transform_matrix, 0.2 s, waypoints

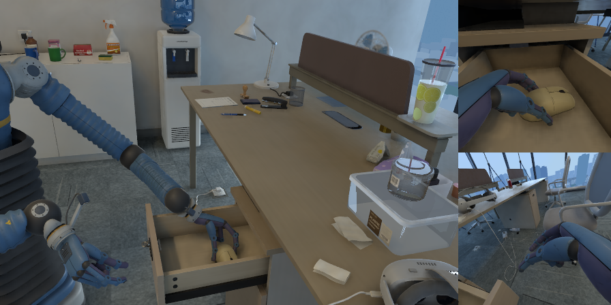R 822 -99 729, 61 53 -59, 66 -75 0, 19, tips 16 17 144, 15 66 142, 6 35 80, -9 32 71. L 904 270 548, 55 -35 -75, -55 -84 -1, 62, tips 14 -6 145, 23 -81 143, 6 -85 143, -9 -35 58. Camera 1346 -574 1379, -41 80 -43, 88 47 4
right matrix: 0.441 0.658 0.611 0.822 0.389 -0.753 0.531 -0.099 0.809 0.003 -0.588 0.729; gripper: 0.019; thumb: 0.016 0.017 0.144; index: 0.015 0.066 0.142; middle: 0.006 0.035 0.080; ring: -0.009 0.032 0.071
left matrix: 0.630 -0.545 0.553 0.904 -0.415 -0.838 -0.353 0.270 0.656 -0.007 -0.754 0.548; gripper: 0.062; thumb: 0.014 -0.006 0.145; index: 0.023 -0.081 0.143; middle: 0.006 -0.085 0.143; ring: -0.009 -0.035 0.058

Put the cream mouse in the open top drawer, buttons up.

right matrix: 0.441 0.658 0.610 0.821 0.390 -0.753 0.530 -0.099 0.808 0.004 -0.589 0.730; gripper: 0.017; thumb: 0.015 0.018 0.144; index: 0.015 0.066 0.143
left matrix: 0.635 -0.545 0.547 0.904 -0.416 -0.838 -0.353 0.270 0.651 -0.003 -0.759 0.546; gripper: 0.065; thumb: 0.015 -0.005 0.146; index: 0.023 -0.082 0.143; middle: 0.006 -0.087 0.143
